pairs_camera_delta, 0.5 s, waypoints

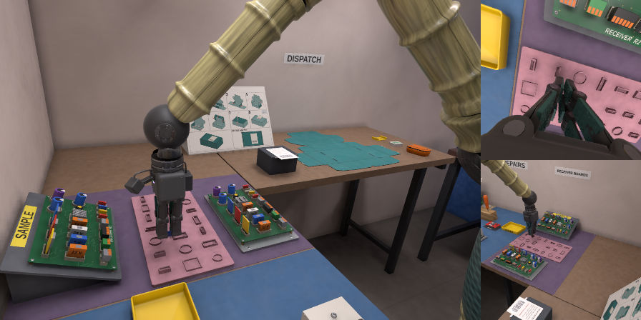R -158 151 655, -7 93 37, -42 -37 83, 4. Base. Camera 448, 6 -93 -37

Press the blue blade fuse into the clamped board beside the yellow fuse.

position x=+112 y=-89 z=+134 rotation rx=+0.0 ry=+0.1 rz=-0.2 grip=-4 | base forward=+0 left=+0 turn_left=+0.0
